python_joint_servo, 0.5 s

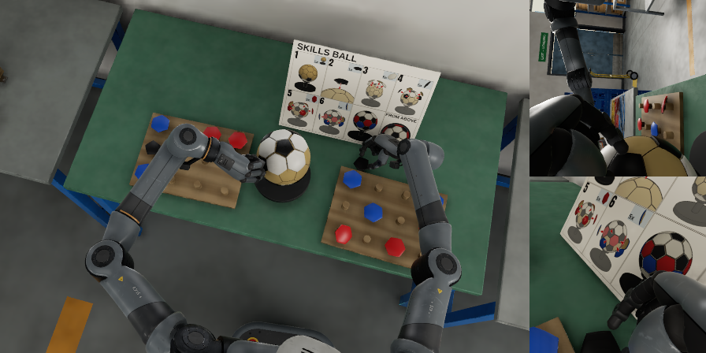R joints 64 33 -58 38 109 -54 -19, 724 -168 811, -25 37 -89, 88 47 -6, 17, tips 17 23 123, 26 69 125, 6 44 75, -13 40 67. L joints 49 66 -53 78 -34 73 37, 585 153 999, 44 -60 -67, 69 70 -19, 14, tips 17 -25 123, 25 -67 125, 6 -44 75, -13 -40 67. Torso joints 625. Base. Camera 103 66 2334, 32 5 -95, 14 -99 0
right.servo_j([1.114, 0.581, -1.009, 0.663, 1.903, -0.942, -0.335])
right.gripper.move(0.017)
right.move_thumb(0.017, 0.023, 0.123)
right.move_index(0.026, 0.069, 0.125)
right.move_middle(0.006, 0.044, 0.075)
right.move_ring(-0.013, 0.040, 0.067)
left.servo_j([0.856, 1.145, -0.923, 1.357, -0.585, 1.268, 0.643])
left.gripper.move(0.014)
left.move_thumb(0.017, -0.025, 0.123)
left.move_index(0.025, -0.067, 0.125)
left.move_middle(0.006, -0.044, 0.075)
left.move_ring(-0.013, -0.040, 0.067)
torso.move(0.625)
base.move(0.000, 0.000, 0.000)

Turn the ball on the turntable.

right.servo_j([1.115, 0.562, -1.001, 0.629, 1.902, -0.945, -0.356])
left.move_thumb(0.016, -0.025, 0.123)
left.move_index(0.025, -0.068, 0.125)
left.move_ring(-0.013, -0.040, 0.066)
